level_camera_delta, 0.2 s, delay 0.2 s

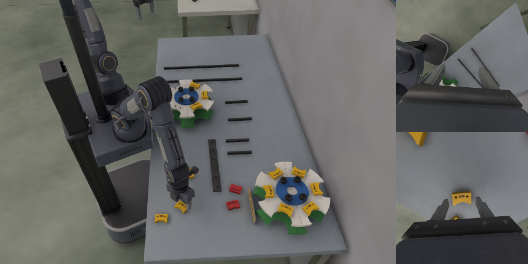R -83 1172 666, 1 100 0, 80 -1 -61, 65. L -292 813 1606, 0 100 0, 65 0 76, 81. Base. Camera 2036, -1 74 67, 100 1 0

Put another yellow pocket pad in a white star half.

R500515500 L500500500 B500500500
